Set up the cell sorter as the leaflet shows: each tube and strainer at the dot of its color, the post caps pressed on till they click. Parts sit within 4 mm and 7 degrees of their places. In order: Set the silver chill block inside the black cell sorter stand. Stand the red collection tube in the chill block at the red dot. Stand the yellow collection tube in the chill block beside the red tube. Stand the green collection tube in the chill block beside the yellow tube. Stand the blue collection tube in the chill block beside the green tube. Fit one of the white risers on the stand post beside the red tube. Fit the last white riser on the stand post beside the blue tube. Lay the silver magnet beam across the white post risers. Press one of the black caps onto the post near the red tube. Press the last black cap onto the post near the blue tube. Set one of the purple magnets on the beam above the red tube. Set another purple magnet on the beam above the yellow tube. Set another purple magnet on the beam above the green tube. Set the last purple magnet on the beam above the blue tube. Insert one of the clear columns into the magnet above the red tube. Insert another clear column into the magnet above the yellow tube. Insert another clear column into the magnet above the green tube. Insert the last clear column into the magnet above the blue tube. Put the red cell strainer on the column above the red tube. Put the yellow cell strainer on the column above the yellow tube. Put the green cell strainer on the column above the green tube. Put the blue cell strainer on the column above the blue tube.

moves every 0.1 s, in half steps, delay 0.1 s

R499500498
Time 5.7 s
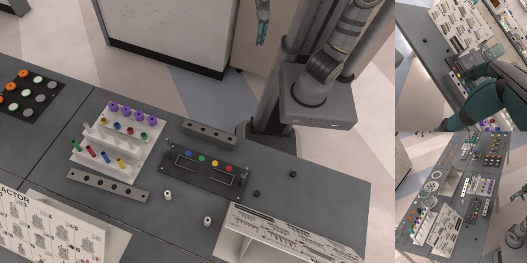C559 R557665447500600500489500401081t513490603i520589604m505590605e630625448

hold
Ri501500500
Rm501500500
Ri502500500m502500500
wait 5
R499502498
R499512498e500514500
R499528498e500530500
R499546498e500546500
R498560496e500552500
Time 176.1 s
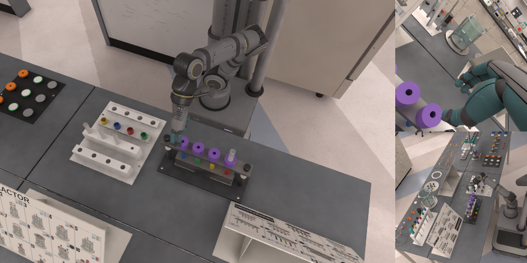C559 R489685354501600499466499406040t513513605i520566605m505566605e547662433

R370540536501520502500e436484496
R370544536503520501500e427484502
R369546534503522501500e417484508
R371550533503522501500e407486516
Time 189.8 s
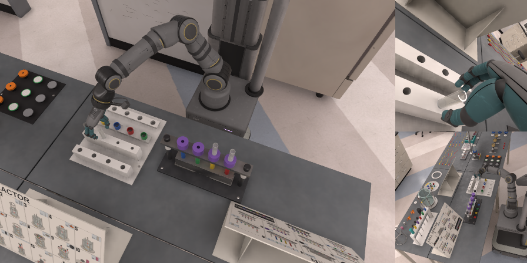C559 R417718376500600500433500426038t513514605i519566605m505565606e490665449

Rt501509499i500493499m500494498
Rt501509499i500494499m500495499
Rt501508499i499494499m500495499
Rt501507499i499495499m500495499
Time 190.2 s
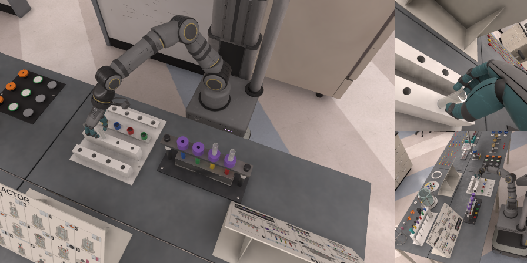C559 R417718376500600500433500426019t514526604i519558605m503557604e490665449

Rt501507499i499495499m500495499
Rt501508498i500495499m500495498
Rt500509498m500495498
Rt499510497
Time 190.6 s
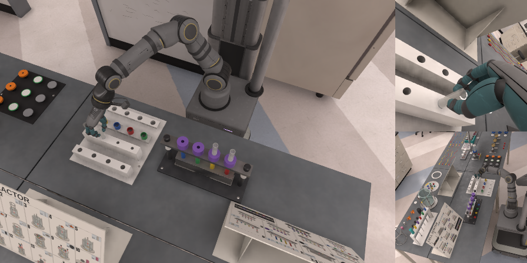C559 R417718376500600500433500426010t514530604i519554604m503552603e490665449

Rt499510497m501496499
Rt499510497m501497499
hold
R501488497t499507498i499497499m500498499
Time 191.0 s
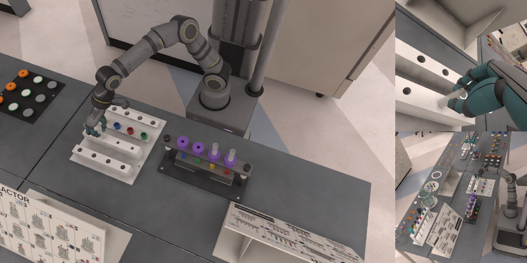C559 R417718376500600500433500426009t514531604i519554604m503552603e490665449

R501470497
R499446498t500507498
R499430498
R499420498i500496499
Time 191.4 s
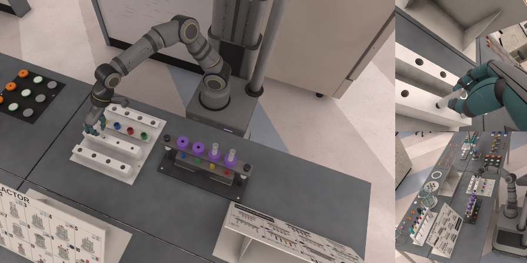C559 R417715375500600500433500426010t513531604i519555604m503552603e491665449

R501418497m500498500
R512412497
R531408492499496498500
R559406485500492500500e526486496
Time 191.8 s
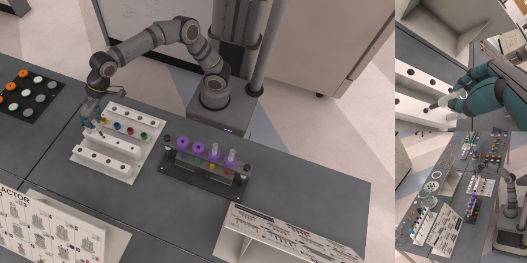C559 R417701375500600500433500426010t513531604i519555604m503553603e492665447

R583412477500486500500
R602422474500484500500
R611430470500482500500
R616438467499482498500
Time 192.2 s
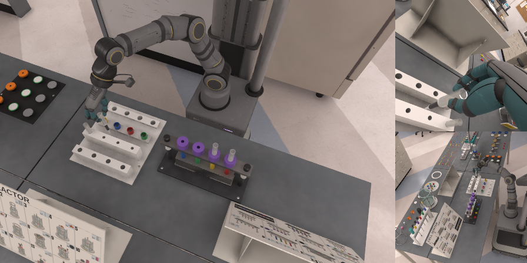C559 R429686372500600500438500422010t513531604i519555604m503553604e498662446

R621446468499482498500
R623452467499482498500
R625456466502482499500
R625462466502480499500
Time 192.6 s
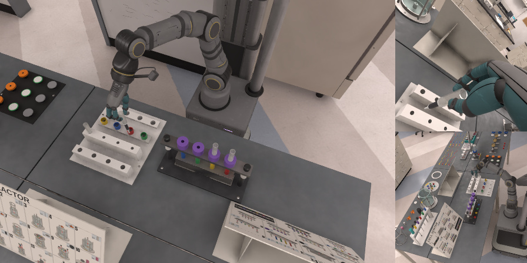C559 R449676367500600499446499416010t513531604i519555604m503553604e511657444

R626466464502480499500
R626470465499480498500
R628472465499480498500e582510473
R629476467499480498500e571512484
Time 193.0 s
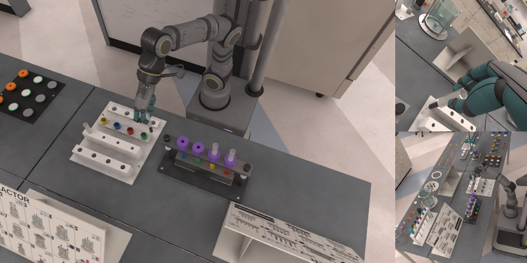C559 R470670361500600500455500410010t513531604i519555604m503553604e527657437

R629482467500480500500e563512489
R625490466502480499500e553512498
R615500470502482499500e548510502
R592510475501486497500e541510505
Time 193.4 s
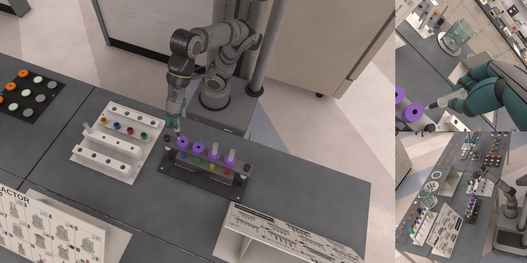C559 R491667355500600500466500406010t513531604i519555604m503553604e539659435

R564520482499490498500
R535522490
hold
R504506498
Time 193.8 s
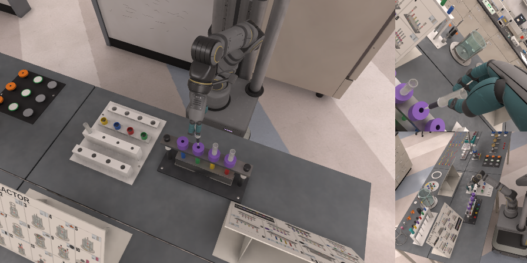C559 R505669352500600500473500404010t513531604i519555604m503553604e545660436

hold
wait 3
R496500500
hold
hold
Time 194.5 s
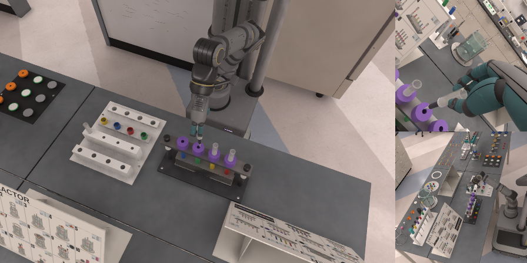C559 R505670352500600500473500404010t513531604i519555604m503553604e546660436

R496504502500500504500
R497508503501500508500
R499518503
R499524503
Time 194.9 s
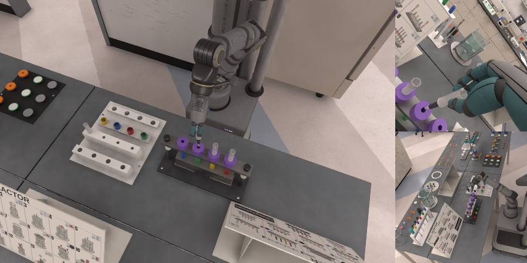C559 R505671352498600500473500404010t513531604i519555604m503553604e547661436

R498536501
R498544501
R498552501
R498556501
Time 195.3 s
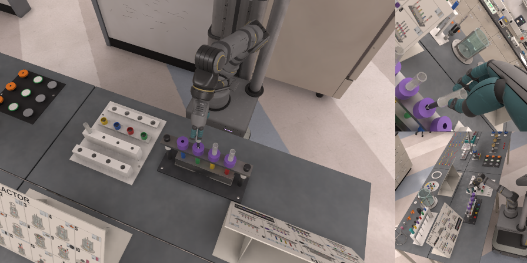C559 R505677352497600500473500404010t513531604i519555604m503553604e550662438

R497554499e522510506
R499548498
R497538499
R498528501
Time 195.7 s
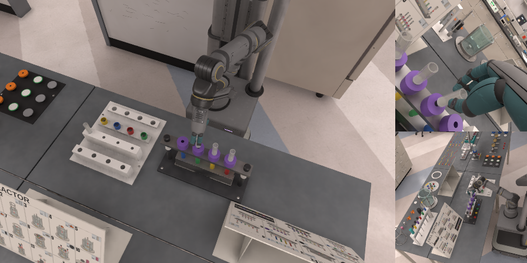C559 R505686352497600500473500404010t513531604i519555604m503553604e553663439

R498516501
hold
hold
R497502499
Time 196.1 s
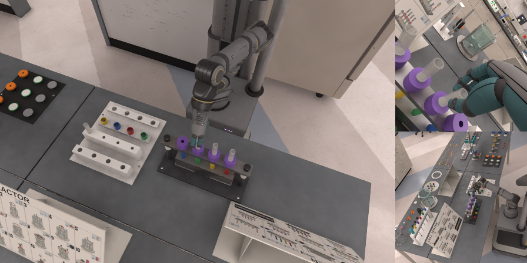C559 R505688352497600500473499404010t513531604i519555604m503552604e554663439

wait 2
Rt500503499i500498500m500499500
R497500499t500501500i500499500m500499500
R497498499t500499500i500501500m500501500
R497496499t500498500i500502500m500502500
R497486499t500498500i500503500m500503500
R496472500t500497500i500503500m500503500
R486452503500502500500t500487500i500509500m500510501
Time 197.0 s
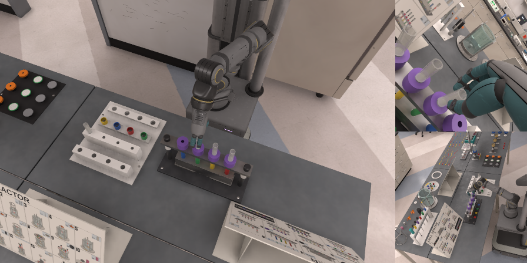C559 R505687352497600500473499404015t513529605i519558605m503555604e554663439

R467444509500504500500t500485500i500511501m501512501
R430456518500510500500i500508501m502509501e466488486
R397478527499514498500i500502501m502503501e457486485
R371500533499518498500t499497500i500498500
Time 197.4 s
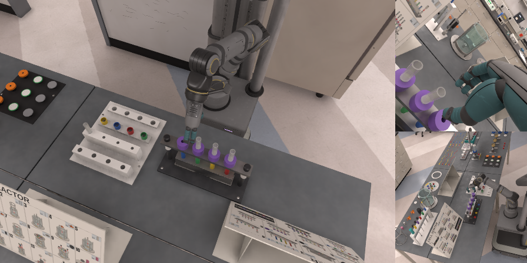C559 R498679354497600501470499405039t513515605i519568606m504566605e550662438

R362514537499520498500
R360522538500520500500
R362526537500520500500
R362530537500520500500e426486504
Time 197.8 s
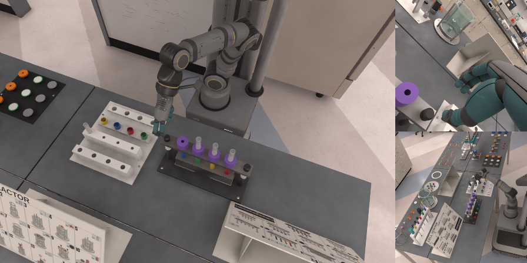C559 R476682360498600501459500409040t512513605i519566606m505565606e540659437

R364532536500520500500
R364536536500520500500
R365538536497520499500
R365540536497520499500
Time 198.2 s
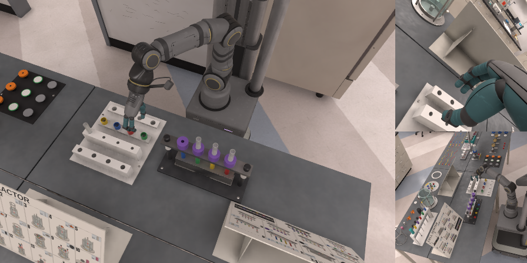C559 R454687367499600501449500414040t512513605i519566606m505565606e526656439

R365542536498520501500
R367544535500520500500
R369548534500518500500
R369554534500518500500
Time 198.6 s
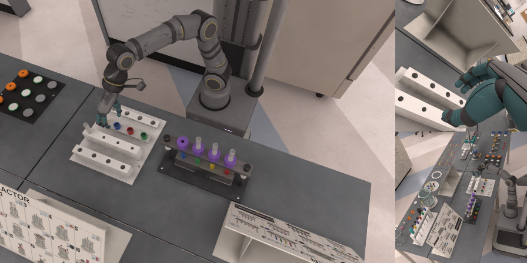C559 R432694373500600500440500420040t512513605i519566606m505565606e506658446

R373558533500518500500
R382562529500518500500
R396562525500516500500
R423556518501512502500
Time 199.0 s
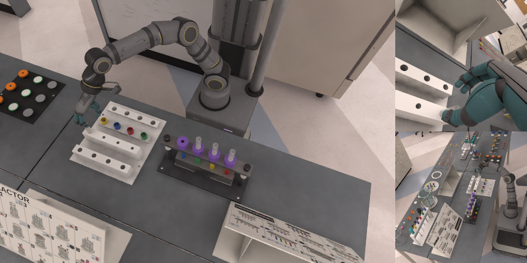C559 R411704379501600500432501427040t512513605i519566606m505565606e490665446

R451546512501508502500
R476528505
hold
R497504499
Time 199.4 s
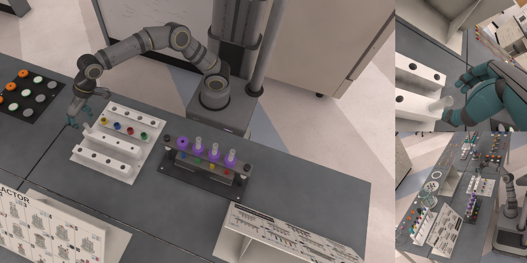C559 R403711381500600500429501430040t512513605i519566606m505565606e484670445

hold
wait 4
R504498498
hold
hold
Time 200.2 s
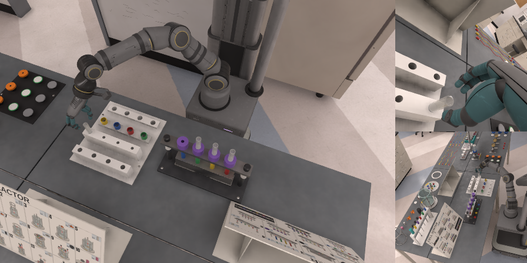C559 R403711381500600500429500430040t512513605i519566606m505565606e484670445

R500500500
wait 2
R500516500
R500532500e496504510
R500542500
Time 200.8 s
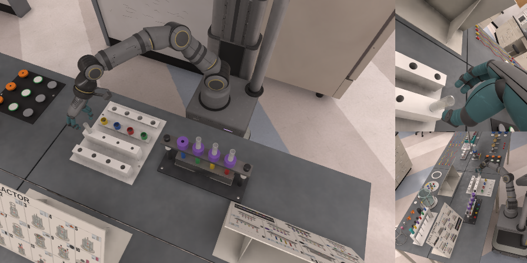C559 R403712381500600500429500430040t512513605i519566606m505565606e484670445

R500538500
R502526499
hold
R499504498
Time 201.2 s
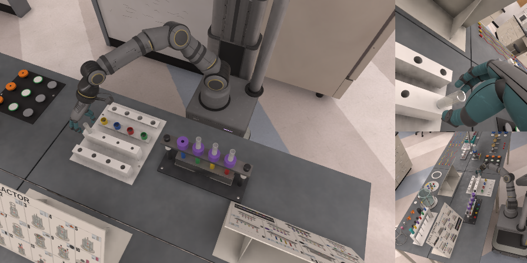C559 R403718381500600500429500430040t512513605i519566606m505565606e483671447

R499500498
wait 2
Rt501508500i499497501m498497501
Rt501509500i500493499m498493498
Rt501509500m499493498
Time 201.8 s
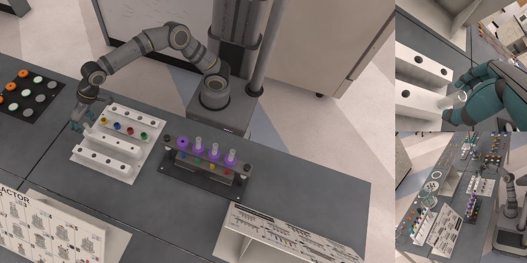C559 R403718381500600500429500430035t513516605i519564606m504564606e483671447

Rt501509499i500493499m500493498
Rt501509499i500494499m500494499
Rt501508499i499495499m500495499
Rt501507499i499494499m500495499
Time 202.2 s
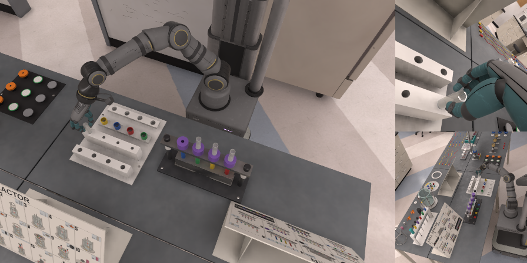C559 R403718381500600500429500430016t514527604i519555604m503555604e483671447

Rt501507499i499495499m500495498
Rt500508498i500495499m500495498
Rt499509498m500495498
Rt498510497
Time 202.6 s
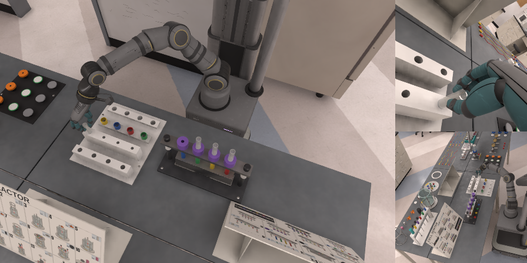C559 R403718381500600500429500430010t515530604i519553604m503552603e483671447

Rt498510497
Rt499511497
hold
R500488500t500507498m501498499
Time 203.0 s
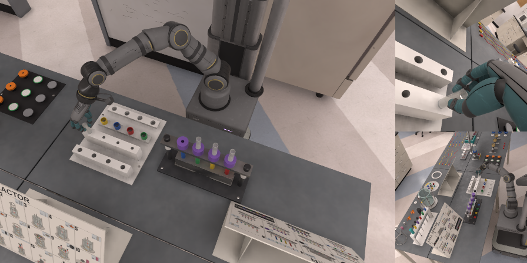C559 R403718381500600500429500430009t513531604i519553604m503552603e483671447

R500468500
R499442498i499497499
R499424498
R504414498
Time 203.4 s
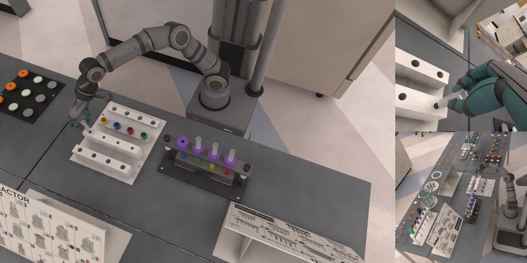C559 R403713381500600500429500430010t513531605i519553604m503553603e484670446

R509412496500498500500
R529412492500496500500
R560414482500490500500
R592418475500488500500
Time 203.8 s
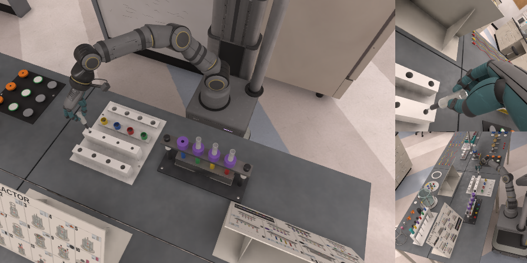C559 R405698380500600500430500429010t513531605i519553604m503553603e484670444

R614424468500484500500
R625434466500484500500
R628440465500482500500
R630444464501482497500e579468502
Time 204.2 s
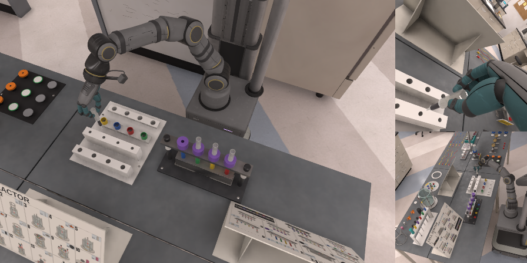C559 R424686375499600500436499423010t513531605i519553604m503553603e495663444

R632448463501480497500e579472498
R632450463501480497500e582478490
R632454463500480500500
R634456462500480500500
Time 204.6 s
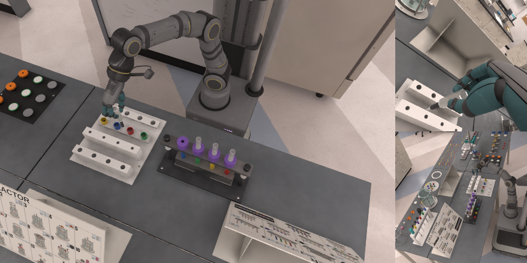C559 R445677369500600500445500417010t513531605i519553604m503553603e509658444

R635460464499482498500
R636464464501480497500e592500471
R636468464501480497500
R632476463502480499500
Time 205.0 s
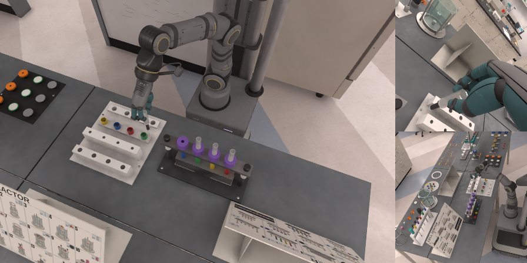C559 R468670363500600500454500411010t513531605i519553604m503553603e525656439

R626484465499482498500
R605498472499486498500
R576512480499490498500
R542518487
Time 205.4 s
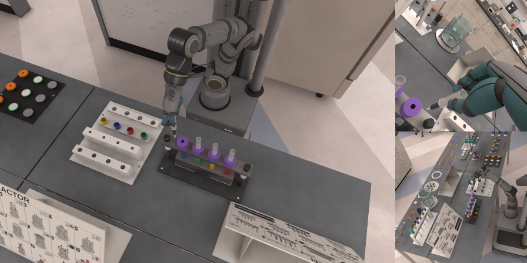C559 R488668358500600500463500407010t513531605i519553604m503553603e537658437

R519514494
R504506498500498500500
hold
hold
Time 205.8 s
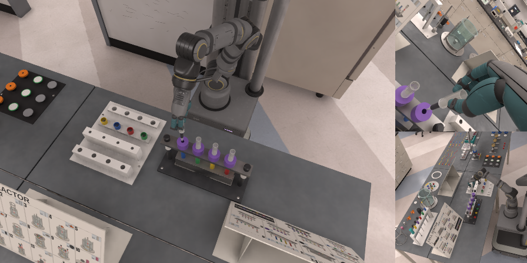C559 R492670357500600500465500406010t513531605i519553604m503553603e541659438

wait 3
R497500499
hold
hold
R498502501501500497500
R499508503
R499516503
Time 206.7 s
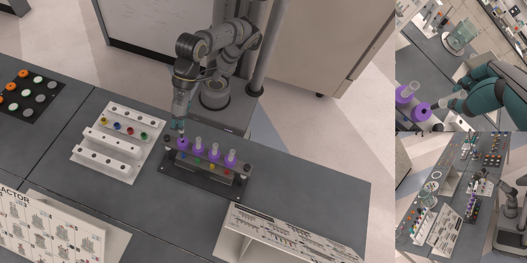C559 R492671357500600500465501406010t513531605i519553604m503553603e541658438

R498524501e518506497
R498536501
R497544499
R497552499
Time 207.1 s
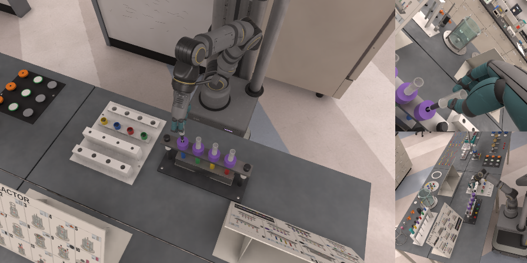C559 R492675357501600501465501406010t513531605i519553604m503553603e543659438

R498556501
R498554501
R498550501
R499538498
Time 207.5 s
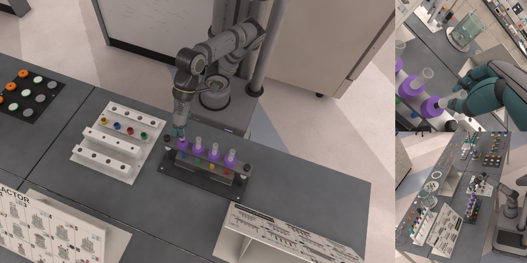C559 R492684357501600501466501406010t513531605i519553604m503553603e546660439

R497528499
hold
hold
hold
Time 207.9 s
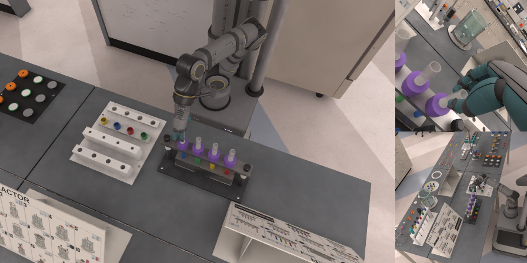C559 R492688357501600501466501406010t513531605i519553604m503553603e548661439

Rt500505498i500498499m500498499
Rt500502500i500499500m500499500
R497500499t500499500i500501500m500501500
R497496499t500499500i500501500
R497486499t500498500i500502500m500502500
R496472500t500498500i500503500m500503500
R488456503500502500500t500493500i500506501m500507501e487496490
R473452507500506500500t500485500i500513501m501513502
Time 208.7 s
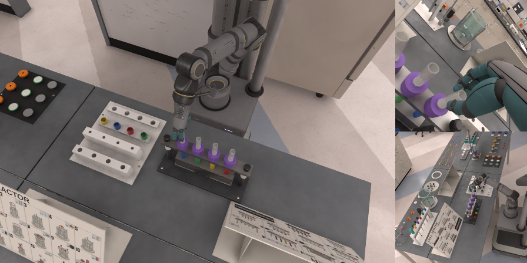C559 R492687357501600501465501406015t513528605i519556604m503555603e547660439

R441478515500510500500t499483500i501515501m501516502
R410514524500516500500i501510500m502511501
R393550533500518500500i501503500m501504500
R389568539500520500500m501499500e471494497
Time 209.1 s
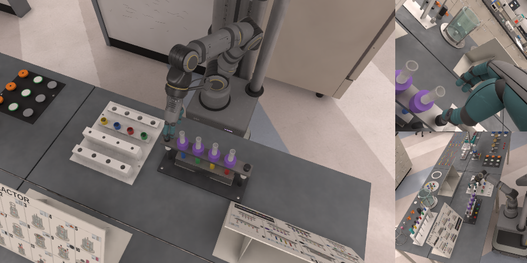C559 R482683360501600501460501408047t512511605i520571605m505571605e541659438

R393576544500520500500e472494496
R397580549501520502500i500499500
R402584551501520502500
R408588555501518502500
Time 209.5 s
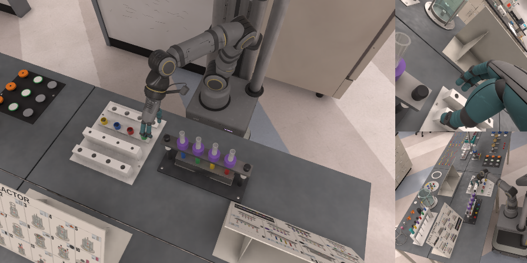C559 R467694366501600501451501413048t512510605i520570605m505570605e537658438

R411590558500518500500
R417592560498518501500
R419596561499518503500
R425598561499516503500
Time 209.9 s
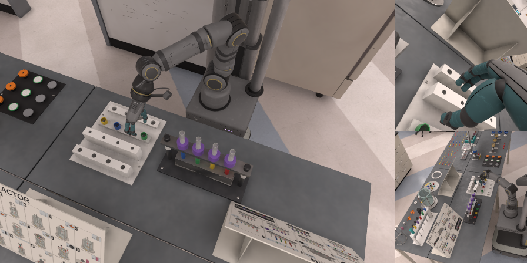C559 R452709376501600500442501419048t512510605i520570605m505570605e530657439

R435596557501514502500
R447590550500512500500
R463574537500510500500
R477556522
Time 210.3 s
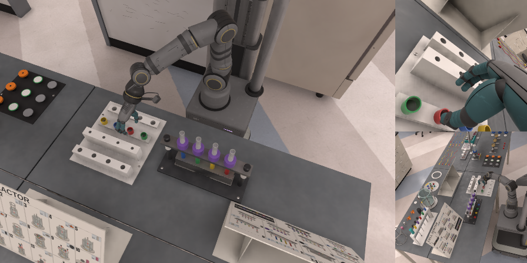C559 R440725385501600500435500424048t512510605i520570605m505570605e521656442

R489534511
hold
hold
hold
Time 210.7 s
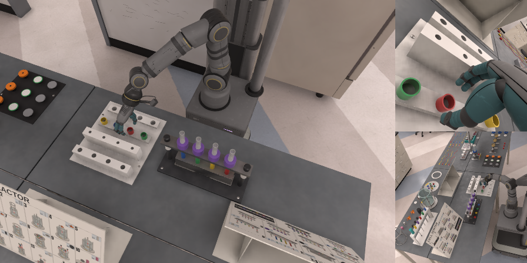C559 R438733388501600500433500426048t512510605i520570605m505570605e517656443

hold
R499512498t500504500i500495500m500495500
R499524498501500502500
R501532497t500504500i500495500m500495500
R501528497t500504500i500495500m500495500
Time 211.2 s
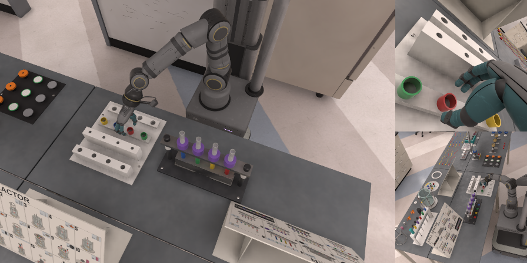C559 R438734388500600500433500426042t512512605i520566605m505566605e516656443

R502518499t500504500i500495500m500495500
Rt500505500i500495500m500495500
Rt500505500i500495500m500495500
Rt500505500i500495500m500495500
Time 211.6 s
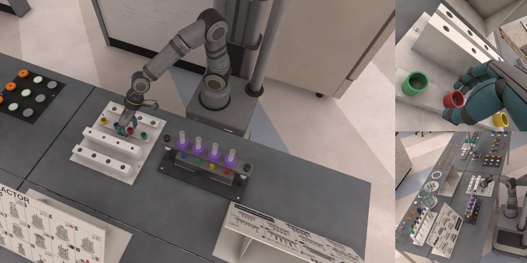C559 R438738388500600500433500426032t513516605i520560605m505560605e515657444

Rt500505500i500495500m500495500
Rt500506500i500495500m500495500
Rt500506500i500494500m500495500
Rt500502499i500499499m500499499
